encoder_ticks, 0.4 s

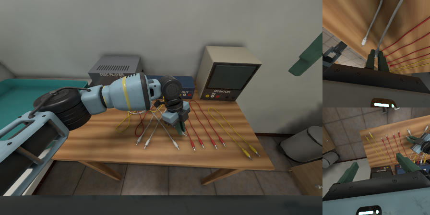R joints 162 61 -95 106 -60 115 -129, 401 -334 372, 0 0 -100, 0 100 0, 110. L joints 108 7 -87 85 100 -79 -60, 435 -88 61, -28 -29 -91, 70 -71 0, 11. Torso joints 381. Base. Head 0 49. Camera 201 0 481, 66 0 -75, 0 -100 0
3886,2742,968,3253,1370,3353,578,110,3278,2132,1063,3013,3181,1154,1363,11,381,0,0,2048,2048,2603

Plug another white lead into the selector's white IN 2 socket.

3887,2742,969,3253,1371,3353,578,110,3317,2200,1062,3066,3082,1270,1822,0,381,0,0,2048,2048,2603
